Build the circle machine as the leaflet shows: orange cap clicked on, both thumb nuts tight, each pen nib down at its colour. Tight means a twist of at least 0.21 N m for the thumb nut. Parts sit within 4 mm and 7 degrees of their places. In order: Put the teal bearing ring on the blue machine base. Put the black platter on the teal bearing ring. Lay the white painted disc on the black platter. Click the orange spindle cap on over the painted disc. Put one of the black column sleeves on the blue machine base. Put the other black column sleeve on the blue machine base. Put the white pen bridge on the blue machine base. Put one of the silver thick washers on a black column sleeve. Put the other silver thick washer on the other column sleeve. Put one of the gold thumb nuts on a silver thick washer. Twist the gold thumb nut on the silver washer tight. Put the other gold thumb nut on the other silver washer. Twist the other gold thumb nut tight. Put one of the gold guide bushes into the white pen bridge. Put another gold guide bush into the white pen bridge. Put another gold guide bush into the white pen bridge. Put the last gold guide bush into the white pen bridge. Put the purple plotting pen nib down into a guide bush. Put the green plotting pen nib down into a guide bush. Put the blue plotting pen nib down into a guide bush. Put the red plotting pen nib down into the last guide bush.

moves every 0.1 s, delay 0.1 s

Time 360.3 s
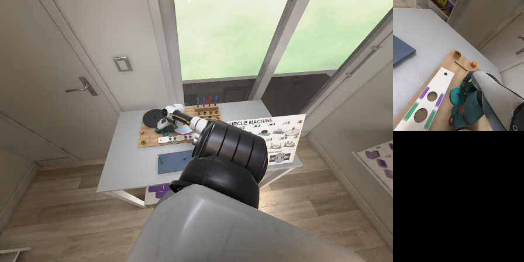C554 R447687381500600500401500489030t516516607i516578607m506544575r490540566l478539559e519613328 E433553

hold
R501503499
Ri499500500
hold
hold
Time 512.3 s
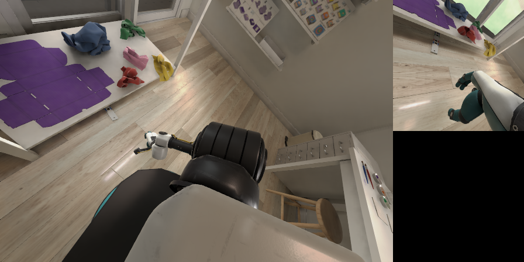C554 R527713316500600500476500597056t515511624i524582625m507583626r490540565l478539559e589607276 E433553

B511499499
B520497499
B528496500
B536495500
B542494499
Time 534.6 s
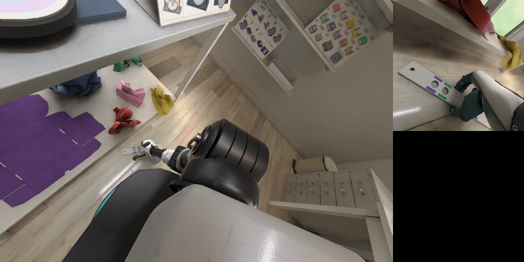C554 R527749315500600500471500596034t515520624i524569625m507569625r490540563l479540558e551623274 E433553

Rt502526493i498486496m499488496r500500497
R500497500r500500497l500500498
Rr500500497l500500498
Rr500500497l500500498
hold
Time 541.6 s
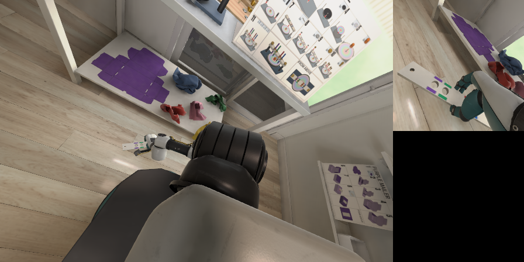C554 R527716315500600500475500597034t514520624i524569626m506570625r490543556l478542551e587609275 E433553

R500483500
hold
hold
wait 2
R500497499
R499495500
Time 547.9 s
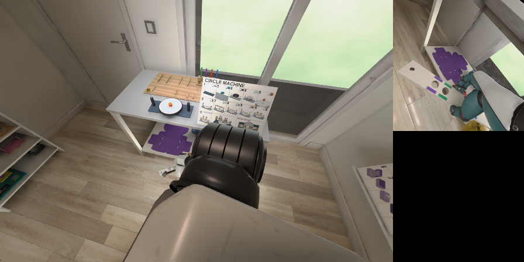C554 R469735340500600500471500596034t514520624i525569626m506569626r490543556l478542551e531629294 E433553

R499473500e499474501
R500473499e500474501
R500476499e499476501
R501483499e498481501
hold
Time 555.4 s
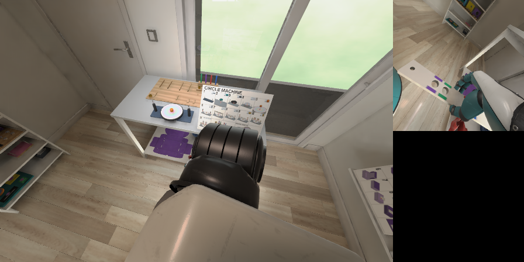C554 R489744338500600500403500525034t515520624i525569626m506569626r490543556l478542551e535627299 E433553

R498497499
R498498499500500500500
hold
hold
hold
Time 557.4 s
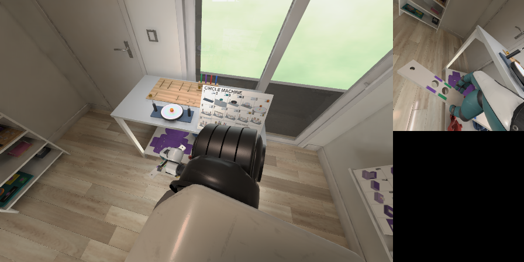C554 R448702342500600500430500572034t515520624i525569626m506569626r490543556l478542551e528633282 E433553

R470448511500519499500
R474447512500519499500
R476446513500519500500
R479444514500520500500
R481444514500519500500
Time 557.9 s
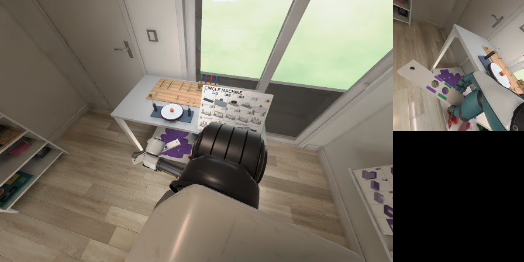C554 R434675349499600500460500592034t515520624i525569626m506569626r490543556l478542551e512634284 E433553

R484443514500520499500
R487445514500520499500
R489448512500520499500
R491453510500520499500
R493459508500520500500
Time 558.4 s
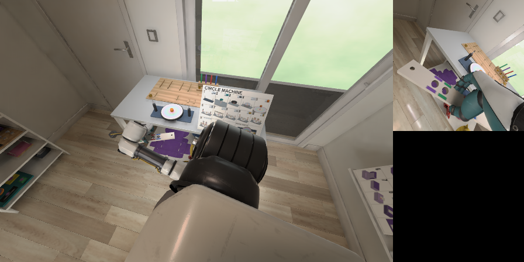C554 R428650355500600500492500600034t515520624i525569626m506569626r490543556l478542551e493630290 E433553

R495465506500520500500
R497473504500517500500
R498482502500512499500
R500491500500507499500
hold
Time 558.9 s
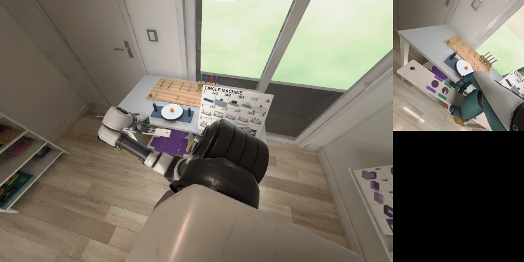C554 R427639358500600500516500599034t515520624i525569626m506569626r490543556l478542551e483626293 E433553

hold
hold
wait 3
R501497498
hold
hold
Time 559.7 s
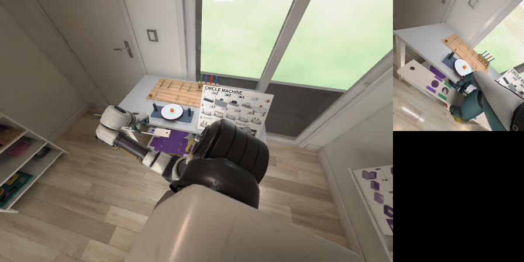C554 R427639357500600500518500598034t515520624i525569626m506569626r490543556l478542551e483626293 E433553

hold
R486501501
R472504504500500499500
R463506506500501499500
R465505505
R477503503
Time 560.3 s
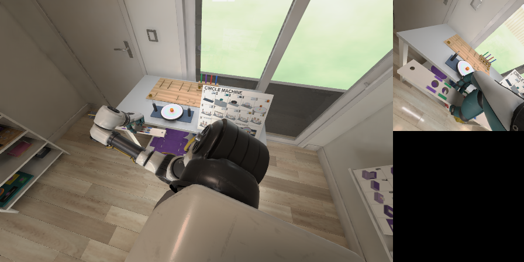C554 R415642360501600499519500598034t515520624i525569626m506569626r490543556l478542551e473621294 E433553

R491500500501500500500
hold
R502497498
hold
hold
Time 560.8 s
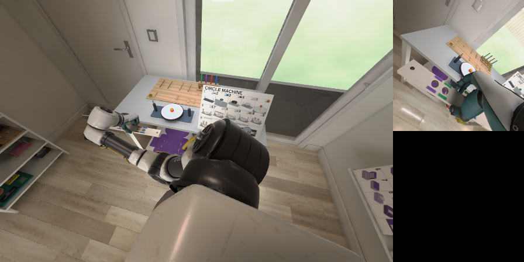C554 R413642360501600500519500598034t515520624i525569626m506569626r490543556l478542551e471620294 E433553

hold
B500496500
B499490500
R501498500 B498483500
B498476499
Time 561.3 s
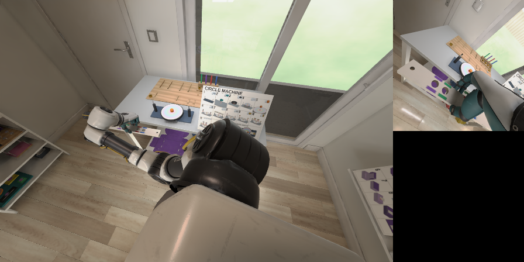C554 R413642361502600500519499598034t515520624i525569626m506569626r490543556l478542551e472620295 E433553

B498469499
B497463499
B496459499
B496454498
B496451498
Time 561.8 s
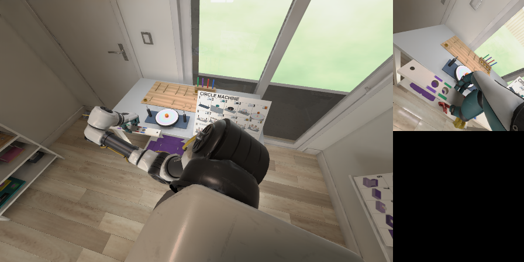C554 R413642360501600500519500598034t515520624i525569626m506569626r490543556l478542551e472620294 E433553

Rt501527493i497486496 B496448499
B496448499
B495448498
B495448498
B496450499
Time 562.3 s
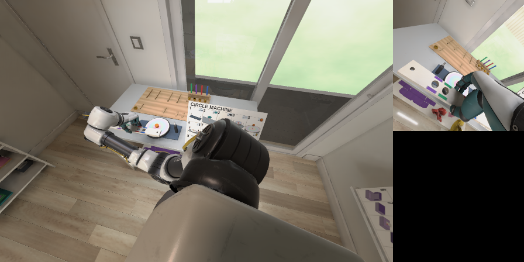C554 R413642360501600500519500598034t514520624i524569626m506569626r490543556l478542551e473620296 E433553

B496453499
B496457499
B497462499
B497467499
B498473499
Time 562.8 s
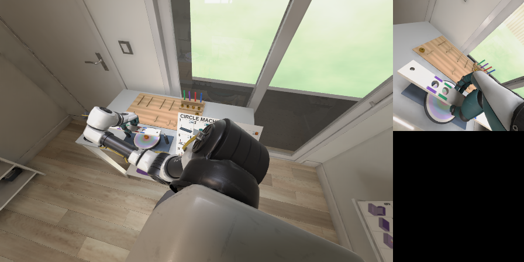C554 R412642359501600500519500598034t514520624i524569626m506569626r490543556l478542551e471620294 E433553

B498479499
B499486499
hold
hold
hold
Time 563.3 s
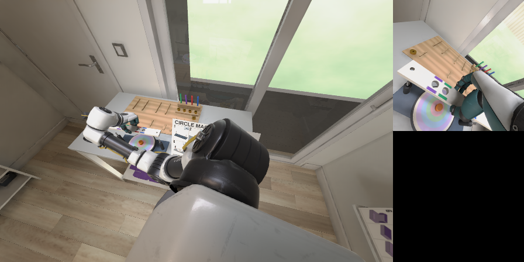C554 R412642359501600500519500598034t514520624i524569626m506569626r490543556l478542551e470620292 E433553

hold
hold
hold
Rt503526493
hold
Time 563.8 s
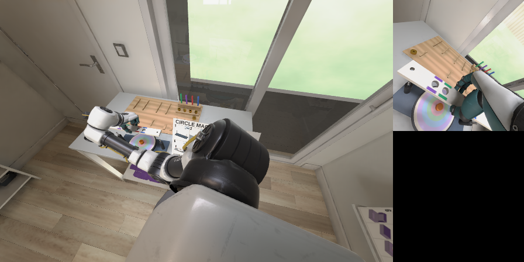C554 R413642360501600500519500598034t514520624i524569626m506569626r490543556l478542551e471620293 E433553

hold
hold
hold
hold
R501508496
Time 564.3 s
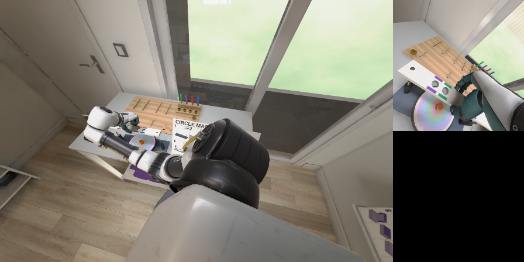C554 R413642360501600500519500598034t514520624i524569626m506569626r490543556l478542551e471620294 E433553

R502519493
R502524492
R501518495500499500500
R500511498
R500506499
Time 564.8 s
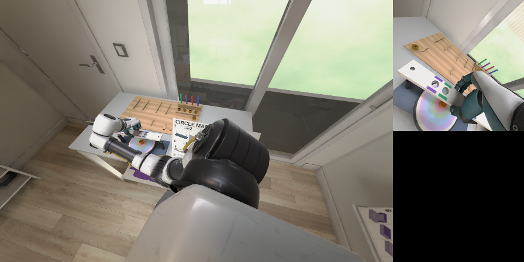C554 R413651358502600500518500598034t514520624i524569626m506569626r490543556l478542551e474622291 E433553

R501502499
R501500499
hold
R500498499
hold
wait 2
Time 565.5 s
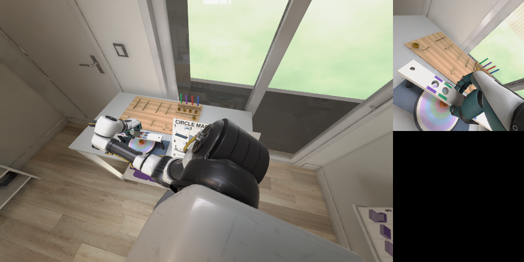C554 R413653358502600500518500598034t514520624i524569626m506569626r490543556l478542551e474622291 E433553

R501498498
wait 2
R500498499
hold
R500498500500501498500
R500499500500502497500
R500499500500502497500
R500500499
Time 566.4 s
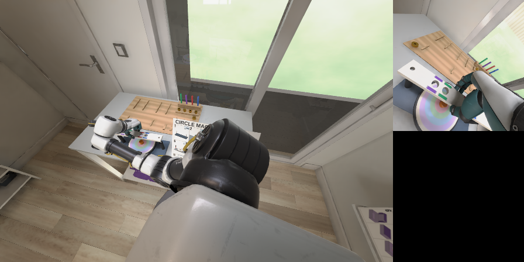C554 R413653358504600500519500598034t514520624i524569626m506569626r490543556l478542551e472621291 E433553

R500499499500501499500
R501499499
hold
R501498499
hold
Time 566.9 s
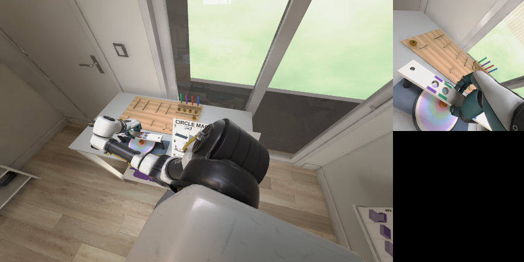C554 R413654359505600499520500598034t514520624i524569626m506569626r490543556l478542551e472621292 E433553

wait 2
R500499499501499500500
R500500499
R501501498
R501501498
R501502498
R500502499
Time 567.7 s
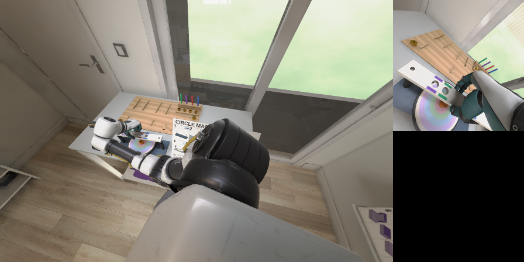C554 R413655359505600500520499598034t514520624i524569626m506569626r490543556l478542551e473621291 E433553

R500501499
R500501499
R501501499
hold
hold
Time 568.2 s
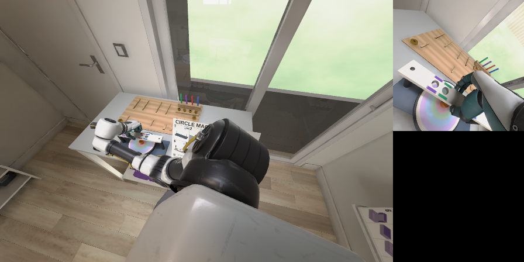C554 R413657359505600500520499598034t514520624i524569626m506569626r490543556l478542551e473621291 E433553

hold
R500498498
R500500498
R500503498
R501504499
R501505499t504526493
